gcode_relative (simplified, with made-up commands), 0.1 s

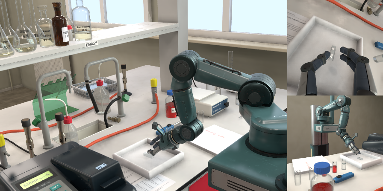R 546 -24 57, 82 4 -57, 26 -92 31, 20, tips 0 -18 122, 10 17 123, -10 17 123. Camera -260 819 688, 66 -67 -33, -72 -69 -5

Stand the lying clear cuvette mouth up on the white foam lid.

G91 G1 X0.3 Y0.7 Z-2.8 A0.0 B0.0 C0.0 S20.9
